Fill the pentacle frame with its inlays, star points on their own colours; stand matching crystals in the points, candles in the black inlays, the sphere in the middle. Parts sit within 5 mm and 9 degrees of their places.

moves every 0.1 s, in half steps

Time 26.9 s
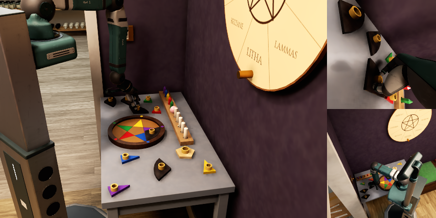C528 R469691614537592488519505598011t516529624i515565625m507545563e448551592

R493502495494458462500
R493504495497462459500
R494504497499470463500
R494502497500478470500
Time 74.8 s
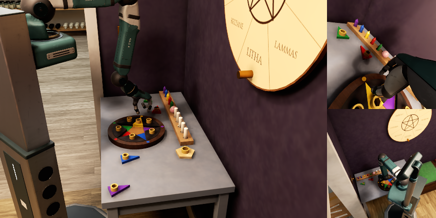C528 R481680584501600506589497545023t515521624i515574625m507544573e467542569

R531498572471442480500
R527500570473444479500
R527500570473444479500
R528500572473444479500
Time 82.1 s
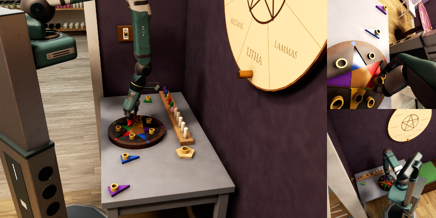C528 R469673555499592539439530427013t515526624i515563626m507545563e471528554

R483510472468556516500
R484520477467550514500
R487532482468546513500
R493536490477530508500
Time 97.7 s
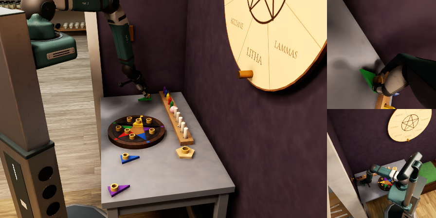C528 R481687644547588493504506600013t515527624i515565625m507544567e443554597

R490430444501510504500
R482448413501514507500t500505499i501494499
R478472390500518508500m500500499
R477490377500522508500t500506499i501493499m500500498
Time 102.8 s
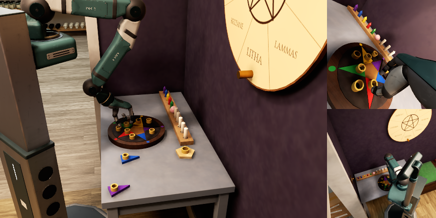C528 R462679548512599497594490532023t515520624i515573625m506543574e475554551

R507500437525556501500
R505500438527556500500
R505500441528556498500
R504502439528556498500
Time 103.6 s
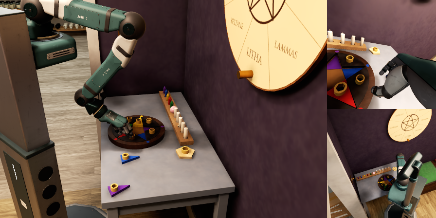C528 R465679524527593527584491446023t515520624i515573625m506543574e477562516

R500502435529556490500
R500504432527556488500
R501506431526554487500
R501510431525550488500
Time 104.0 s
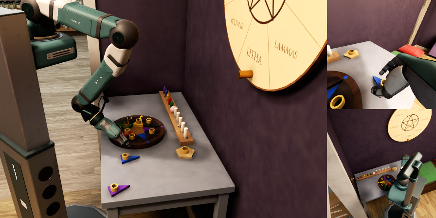C528 R466680510547583531554501416023t515520624i515573625m506543574e472566500

R499520449519538491500
R500528470512522492500
R498520486504510496500
R497508494
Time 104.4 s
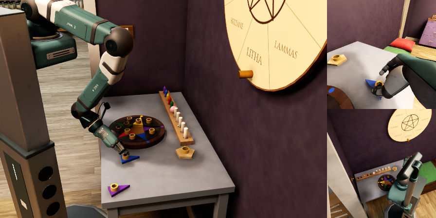C528 R466684504555578529541505409023t515520624i515573625m506543574e468571493

hold
R500500500500500500500
hold
R500502500
R499516499
R497530497
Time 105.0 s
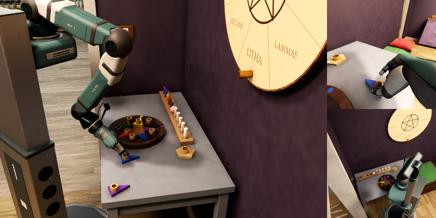C528 R466686504555578529541505409023t515520624i515573625m506543574e468572493

R499532499
R499526499t501505500i500495500
R500516500
Rt500505500i500495500
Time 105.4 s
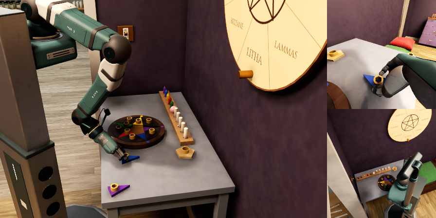C528 R466691504555578529541505409020t515522624i515571626m506543574e466577494

Rt500504500i500495500
R500500497t500504500i500495500
Ri500494500
R500500500500500500500t500499500i500498500
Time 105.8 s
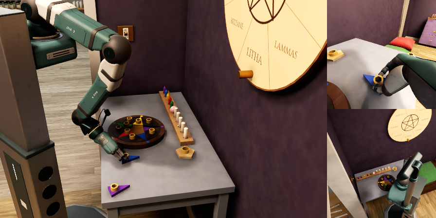C528 R466692504555578529541505409013t515527624i515566626m506543574e466577493

Rt500504499i500495499
Rt501508498i501492497m500500497
hold
Rt501509498i501492498m500500497
R501498499497494508500m500500497
R504496499491482522500m500500497
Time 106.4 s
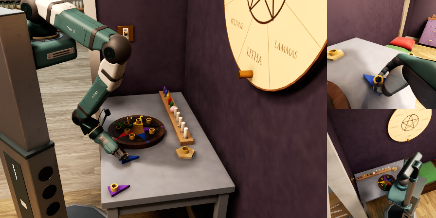C528 R466692504554579529541505409012t515527624i515565625m506543571e467576493

R507496502482468533500m500500497
R508496503476456536500
R510496502473450536500m500500497
R508496503472446534500
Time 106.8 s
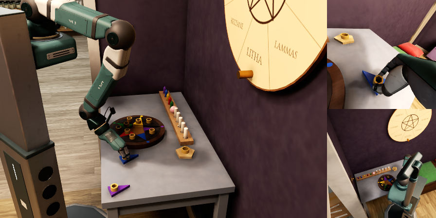C528 R466691504522594525566504425012t516527624i515565625m506543567e470563494

R507496505472444529500t500509498m500500497
R507498507469442523500
R507498507472446517500m500501498
R504498507475454512500
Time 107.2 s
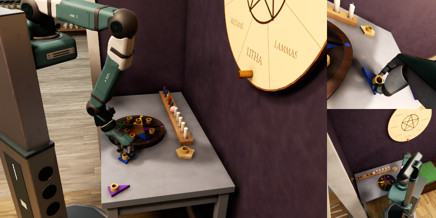C528 R467691504498600507590505457012t515528624i515565625m506544564e473556497

R501500504483468508500
R501500501
R501500501499496501500
hold
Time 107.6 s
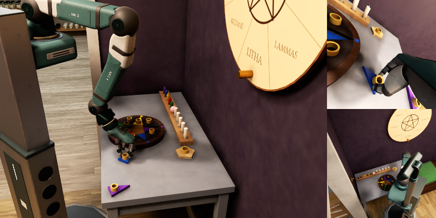C528 R467691504494600499595506470012t515528624i515565625m506544563e473555498

hold
R500500503490484501500
R500500503481466503500
R500500506473454503500
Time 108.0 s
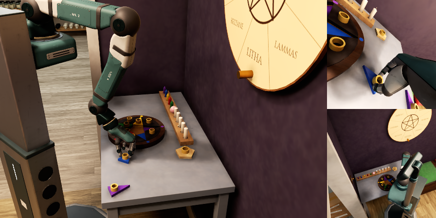C528 R467691504493599491598505482012t515528624i515565625m506544563e474556500

R498500507467448503500
R497502508465446500500
R495502507462448494500
R494504508461450490500
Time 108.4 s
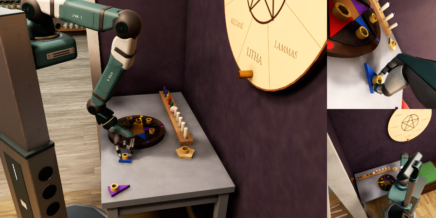C528 R467691505503593463598505520012t515528624i515565625m506544563e475560504

R494504508459452488500
R494504505462460486500
R494500503471472486500
R499488501
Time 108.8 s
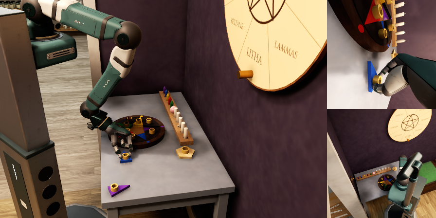C528 R466691505525579444589505546012t515528624i515565625m506544563e474570508

R504472502501502499500
R514462503521516508500
R525460507536530513500
R532462511543540517500
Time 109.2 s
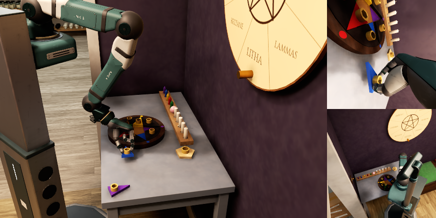C528 R469684506516586452593503537012t515528624i515565626m506544563e476558508

R532466517546542520500
R532472520543544520500
R530480521540546520500
R529486522537550523500
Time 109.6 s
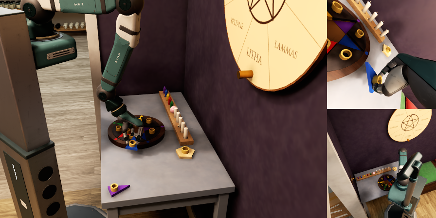C528 R475679512491598481599511507012t515528624i515565626m506544563e476539510

R529488522536550524500
R526492522530552524500
R523498522527552524500
R519500523524554526500
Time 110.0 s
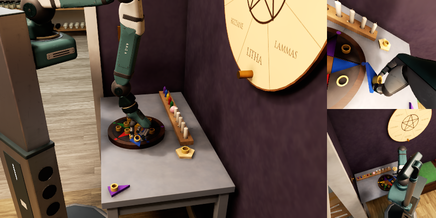C528 R479678517472595512592530474012t515528624i515565626m506544563e475531513

R518500522522556526500
R513502520517556528500
R511502520514558527500
R509502522510558529500
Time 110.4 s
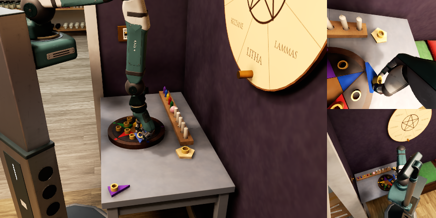C528 R482678523465585539565552445012t515528624i515565626m506544563e475530516

R508502523507558529500
R505502523503558530500
R502502523499556531500
R500500527494556532500
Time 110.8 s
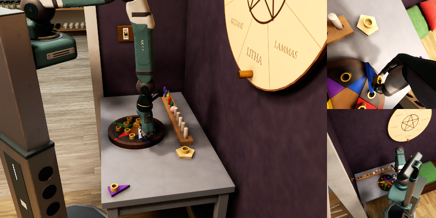C528 R483678529468576556523564427012t515528624i515565626m506544563e476532520

R499500528490554531500
R497500530486554532500
R495500530480552532500
R494498532476550533500
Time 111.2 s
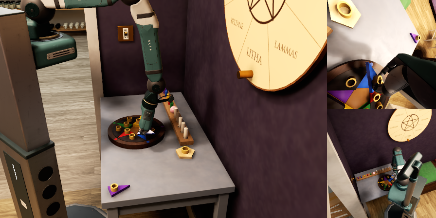C528 R483678536474576560477556420012t515528624i515565626m506544563e477535527

R494498535470548533500
R491498538466546531500
R490498539461542528500
R490506539459536527500
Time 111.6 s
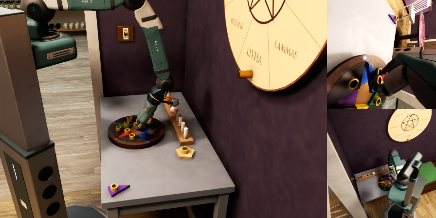C528 R481678543475584548440526424012t515528624i515565626m506544563e477542538

R489514535461530522500
R492524521473518514500
R496528504487508507500
R499520496
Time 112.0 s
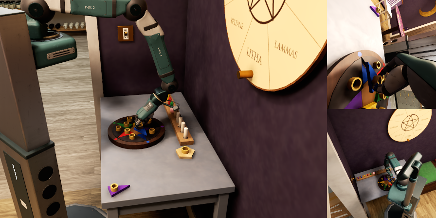C528 R479682548471589534427503432012t515528624i515565626m506544563e477552545

R500506497
hold
hold
R499504501494506497500
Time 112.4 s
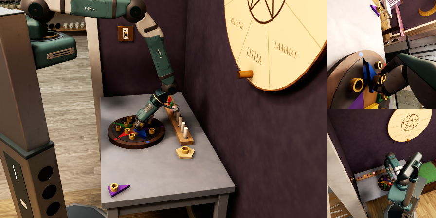C528 R479683548471589534427503432012t515528624i515565626m506544563e477553545

R499508501487512495500
R499512501
R499514501
R500516500
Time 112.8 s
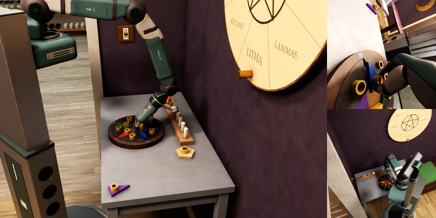C528 R479685548475592531423500436012t515528624i515565626m506544563e476555546

R501514499500502500500
R505508493
R506504489503500503500
R506502486504500504500
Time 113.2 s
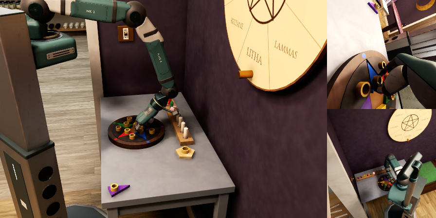C528 R480688547474591531423500436012t515528624i515565626m506544563e476558544

R506500486504500502500
R506500492503500500500
hold
hold
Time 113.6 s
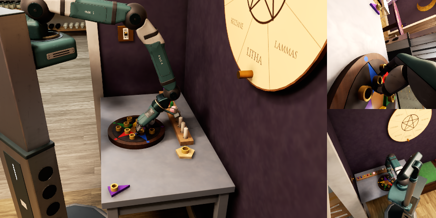C528 R481688545473590533423501436012t515528624i515565626m506544563e477559542

Rt500506499i501493499
R500498500t500502500i500498500
Rt500499500i500501500
Rt500497500i500503500
Rt500496500i500504500
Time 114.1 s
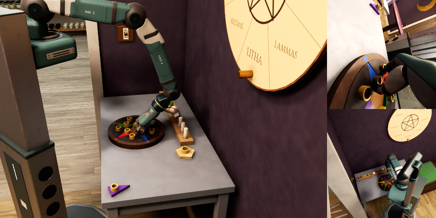C528 R481688545473590533423501436015t515526624i515567626m506544563e477559542

hold
Ri500503500m500499504
Rm500499507
R500496500t500497500i500503499m500499507
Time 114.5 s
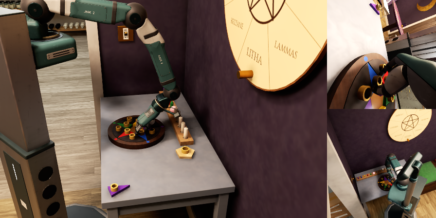C528 R481688545473590533423501436019t514523624i515571626m506543567e477559542

R499480499504496499500t501497500m500500503
R498464491512494495500m500500502
R492462461526488487500i500501500m500500502
R484470433539480478500
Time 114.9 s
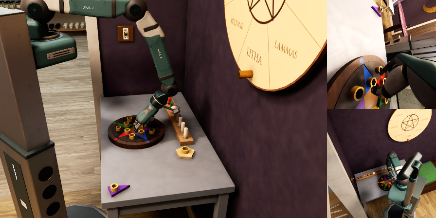C528 R480682542476588541427511433023t515520624i515573625m506543571e478549538

R481484417544472468500m500500502
R481496417541466462500m500500502
R482500424534460460500
R484502430527456459500m500501502
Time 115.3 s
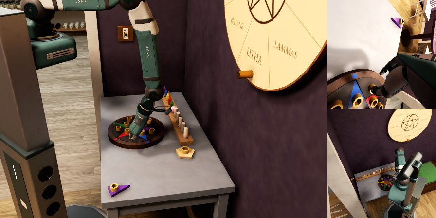C528 R476679524485577562453549427023t515520624i515573625m506543573e477537516

R487502436519452458500
R487500441512450459500
R490498444504448461500
R488498446497444462500
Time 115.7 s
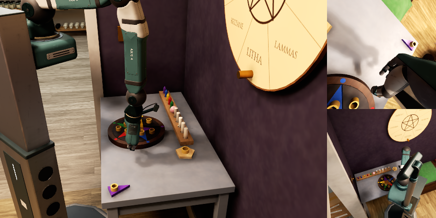C528 R474679510484575564499564423023t515520624i515573625m506544574e472533500

R489498447492444464500
R489498447486444467500
R491498449481442471500
R489498450477442475500
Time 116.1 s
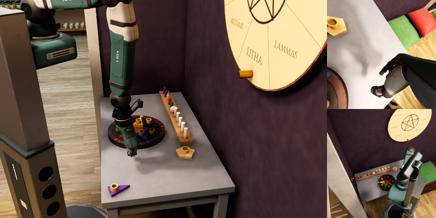C528 R471679498479585548546552428023t515520624i515573625m506544574e468532490

R488498451473444476500
R486498453468446480500
R486498453465446483500
R485500451461448487500
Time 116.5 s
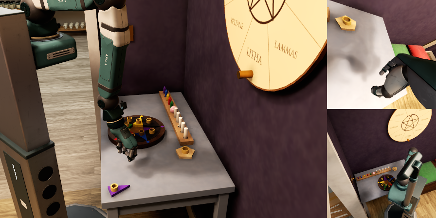C528 R469679486479596517579527446023t515520624i515573625m506544574e465533484

R484500450458450490500
R484500450455452493500
R484502447452454495500
R482504443449456498500
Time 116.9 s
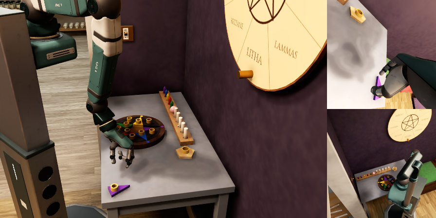C528 R466679473486596478596508473023t515520624i515573625m506544574e461539477

R483508437446460501500
R483512437447466505500
R485524454459476505500
R490532474473484503500
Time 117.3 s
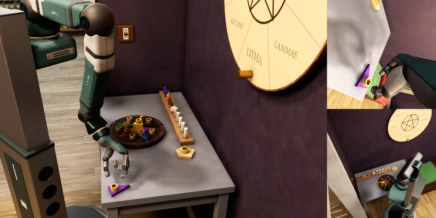C528 R463682460494582443600505495023t515520624i515573625m506544574e457551471

R495522491486492502500
hold
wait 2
R500500500
R500502500
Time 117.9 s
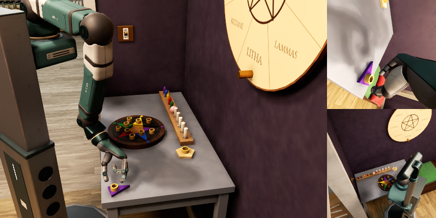C528 R462684459495578438600505499023t515520624i515573625m506544574e456555471

R500518497
R499532496
R499532499
R500526500t500505500i500496500
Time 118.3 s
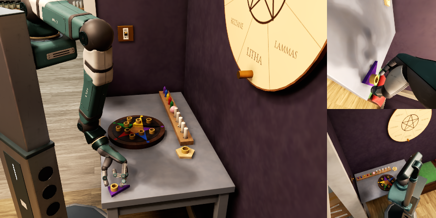C528 R462689458495578438600505498023t515520624i515573625m506544574e456560470

R500516500
R500506500t500505500i500495500
Rt500504500i500495500
Rt500504500
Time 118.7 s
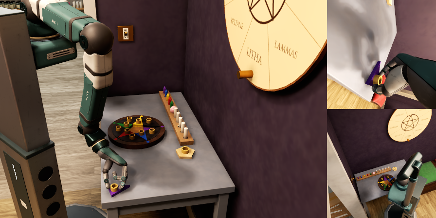C528 R462692458495578438600505498015t516526624i515569625m506544574e455562471

Rt500504500i500495500
Rt499502499i500497499
Rt500503499i501496499m500500497
hold
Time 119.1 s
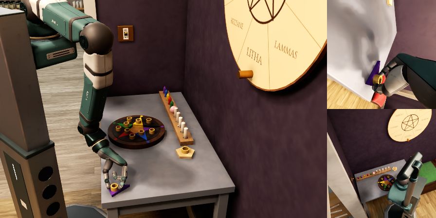C528 R462692458495578438600505498013t515527624i515566625m506544574e456562471

Ri500497500
Rt500501500i500499500m500500501
Rt500499500i500501500m500500502
Rt500496500i500504500
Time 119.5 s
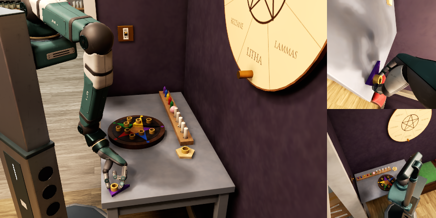C528 R462692458495578438600505498014t515527624i515567625m506544573e456562471

hold
Rm500500501
Ri500502500
Rt500499500
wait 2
R500498503t500505500i500495500
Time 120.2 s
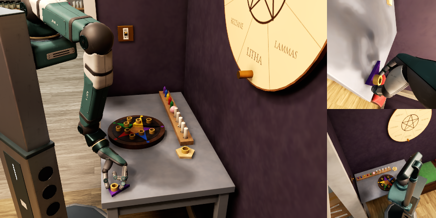C528 R462692458495578438600505498020t515523624i516571626m506544574e456562471

R500500503
Ri500495500
R500502500t500504500i500494500
Rt500499500i500494500
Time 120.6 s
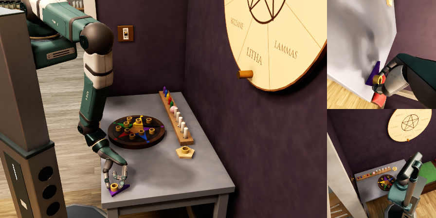C528 R462692458495578438600505499014t515527624i515567626m506544574e456562471

Rt500502500i500497499
Rt501506499i501494498m500500498
Rt501509498i501493498m500500497
Rt501506499i501496499m500500497
R500500500503502500500t500508498i501493498m500500497
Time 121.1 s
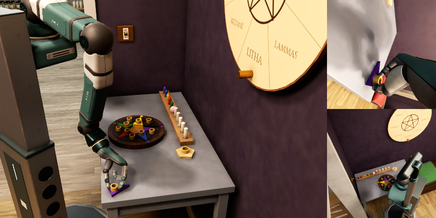C528 R462692458495578438600505499012t515527624i515565626m506544572e456562471

R500498497514512498500t500507498m500500497
R500498494527524497500t500506499i500494499m500500497
R503496492537534496500t501505499i501496499m500500497
R503496492540542493500
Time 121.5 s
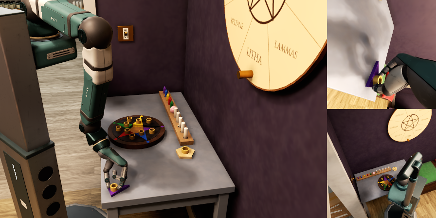C528 R462692458490586450599504487013t514527624i515565625m507544569e455556469

R502498490540548490500
R500498492537550487500i500496499
R499498490533552486500
R498500491530552483500
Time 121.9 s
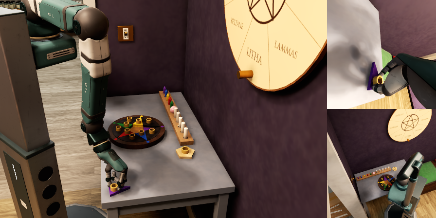C528 R462691458486598486586505450013t515527624i515565625m507544567e453551466

R496500493528554480500
R493500493524554478500
R493500493521554475500
R493500495519554474500
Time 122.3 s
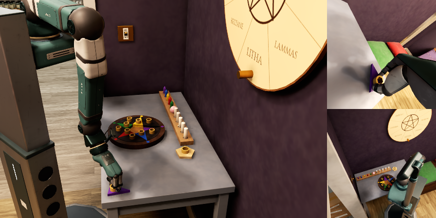C528 R462691457501600507561505421012t515527624i515565625m507544567e450551464

R493500498517552471500
R492502500514552468500
R489504500511550465500
R490502498510550461500t501506499i501495499
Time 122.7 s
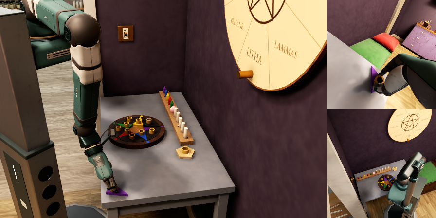C528 R462691457529595513527505404012t515527624i515565625m507544567e448555462

R491504502507546458500t501505499
R491506502505542455500t501506499
R491506502502534458500t500506499i500494499
R493502504499526466500t500507498i500493498m500500499
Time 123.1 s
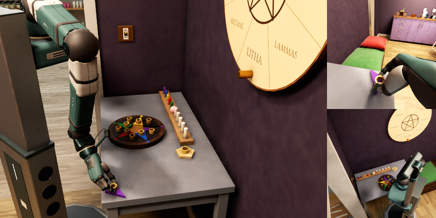C528 R461692457560580503498505400012t515528624i515565625m507544567e445567462

R496486501498514480500t501508498i501492498m500500498
R500468503499504493500t501507498i501493498m500501497
R505446520500494500500t501504499i501496499m500500499
R511434544500486503500m500500501
